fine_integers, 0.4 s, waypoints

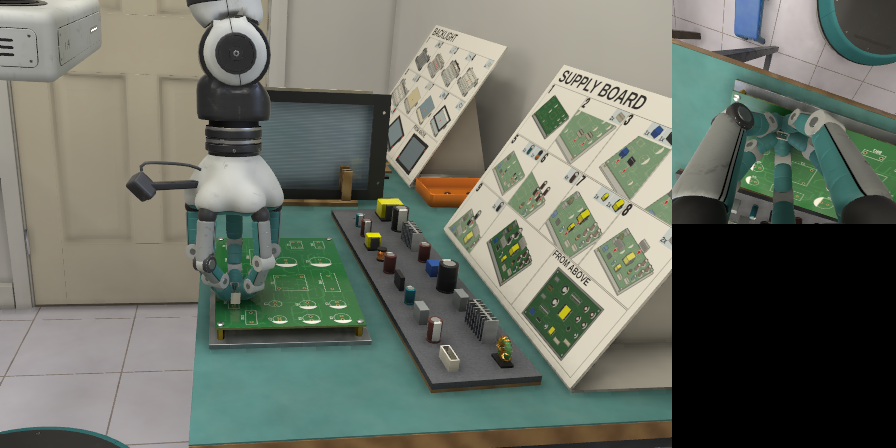R 381 -256 37, 1 -15 -99, 60 79 -11, 8, tips 0 -15 144, 9 -5 145, 6 9 143, -7 7 146, -15 -2 143. Base. Camera 366 -926 376, 17 92 -36, 99 -16 7
38068,-25639,3700,9769,29159,-2119,766,0,-1494,14401,860,-487,14479,609,896,14278,-677,697,14610,-1479,-223,14331,0,0,0

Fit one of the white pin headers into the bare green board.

38004,-25642,3995,10289,29028,-2115,392,-100,167,13377,-838,1511,12780,-285,-44,13480,1872,-1502,11861,469,-1577,13338,14,-14,0
